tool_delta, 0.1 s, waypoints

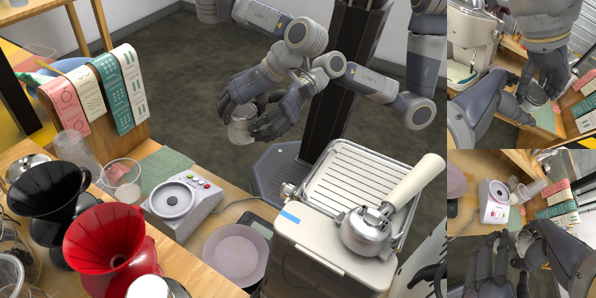R 49 503 612, -4 97 26, -97 2 -26, 65, tips 15 9 125, 21 90 125, 4 89 126, -13 82 122, -27 85 109. L 73 507 612, -89 45 0, 3 7 100, 96, tips 15 9 124, 21 -102 125, 4 -103 125, -12 -103 122, -28 -100 104. Camera 706, 0 71 70, 100 0 0

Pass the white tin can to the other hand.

R500500498500500500486t501536492i499478499m501486498r500499500l500501500 L508499521500500500489t500494500i500505500m500505500r500505500l500502502
